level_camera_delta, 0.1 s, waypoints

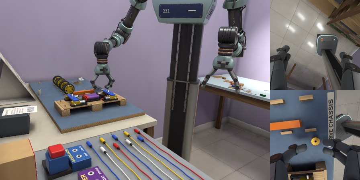R -177 327 1178, 0 100 0, 86 0 50, 35, tips 0 -27 130, 12 25 131, -12 26 131. L 398 232 930, 0 100 0, -89 0 45, 126, tips 0 75 145, 12 -74 147, -12 -74 147. Base. Camera 379, 1 27 96, 100 -4 0

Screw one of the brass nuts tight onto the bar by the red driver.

R502530500500500500499t500500500i500500500m500501500 L500500500500500500500 B500500500
